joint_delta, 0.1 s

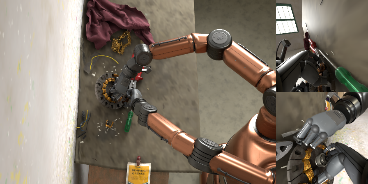R joints 56 82 76 68 -63 43 -96, 651 -294 56, 58 -9 -81, 17 99 1, 39, tips 10 3 92, 13 71 94, 6 37 62, -9 34 55. L joints -21 91 17 48 15 12 -127, 600 -276 17, 69 -18 -71, 32 94 7, 15, tips 14 -18 91, 14 -56 92, 6 -36 63, -8 -34 55. Torso joints 27. Camera 583 485 1803, -2 -41 -91, -100 -1 2

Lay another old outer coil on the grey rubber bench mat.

R492516498473502508480508t505494500i502506501r500500500 L497508496483501510504485t500494498i501506497m500500497r500500497
